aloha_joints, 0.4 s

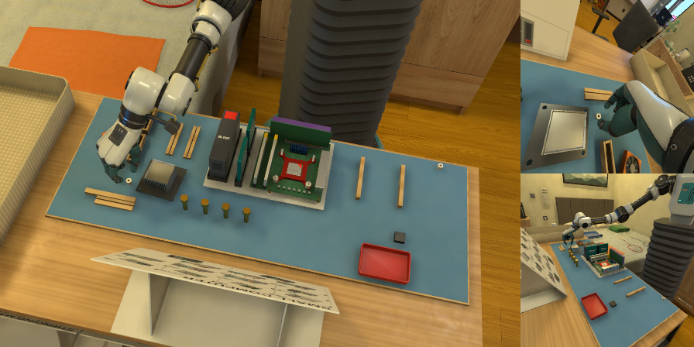R joints 31 38 46 14 -51 31, 490 -655 54, 0 0 -100, 65 -76 0, 13, tips 15 27 125, 15 67 125, 7 44 74, -10 40 66, -21 39 60. Torso joints 454. Base. Camera 1215 -494 1113, -54 11 -83, 14 99 5
[0.540, 0.664, 0.803, 0.243, -0.892, 0.544, 0.14, 0.015, 0.027, 0.125, 0.015, 0.067, 0.125, 0.007, 0.044, 0.074, -0.010, 0.040, 0.066, -0.021, 0.039, 0.060, 0.454, 0.000, 0.000, 0.000]

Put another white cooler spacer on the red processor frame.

[0.554, 0.644, 0.734, 0.227, -0.833, 0.537, 0.14, 0.015, 0.027, 0.125, 0.015, 0.067, 0.125, 0.006, 0.043, 0.073, -0.010, 0.040, 0.065, -0.021, 0.039, 0.060, 0.454, 0.000, 0.000, 0.000]
